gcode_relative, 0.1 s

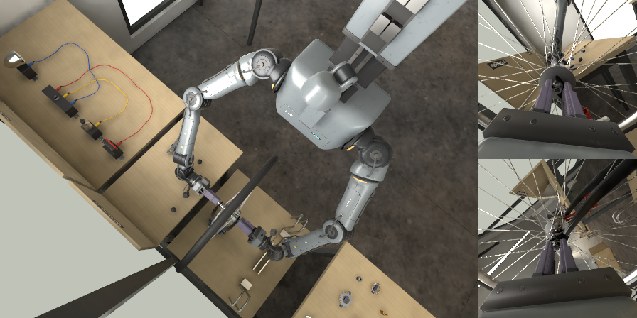R 474 -74 100, -1 100 0, -43 0 -90, 15. L 472 78 100, 0 -100 0, -66 0 -75, 23. Base. Camera 649 12 1458, -28 -10 -95, -66 75 11

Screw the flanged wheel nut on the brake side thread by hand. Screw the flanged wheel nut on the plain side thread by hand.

T1 G91 G1 X0.0 Y0.0 Z0.0 A0.0 B0.0 C0.0 S22.7
